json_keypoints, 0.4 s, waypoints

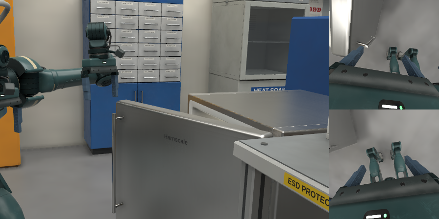R 256 -30 915, 0 0 -100, 0 -100 0, 110. L 328 311 983, 13 -4 -99, -13 -99 2, 110. Camera 1175 -663 1211, -51 83 -21, 85 53 3
{"right": {"points": [256.1, -30.1, 1034.7, 256.6, 35.4, 915.0, 256.3, -94.6, 914.4]}, "left": {"points": [312.2, 316.3, 1101.9, 319.2, 246.9, 984.6, 336.8, 375.7, 981.5]}}

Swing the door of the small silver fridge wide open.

{"right": {"points": [235.8, -51.7, 1034.7, 235.8, 13.4, 914.8, 235.7, -116.6, 914.7]}, "left": {"points": [352.0, 373.6, 1115.1, 364.4, 324.9, 988.2, 388.5, 450.9, 1008.8]}}
